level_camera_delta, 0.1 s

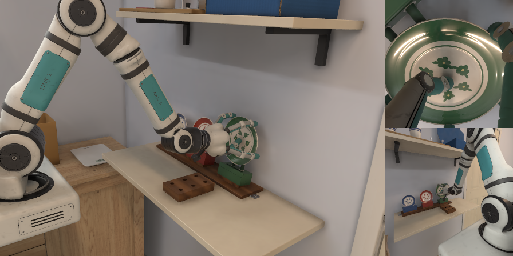R 168 378 1032, 79 18 59, 14 -98 11, 95, tips 0 -3 143, 79 -26 146, 48 66 145, -48 66 145, -83 -28 145. Base. Camera 534, 1 32 95, 100 -4 0

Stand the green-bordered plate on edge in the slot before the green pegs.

R500501500500500500485t500498501i489505503m499499501r508493502l507502502
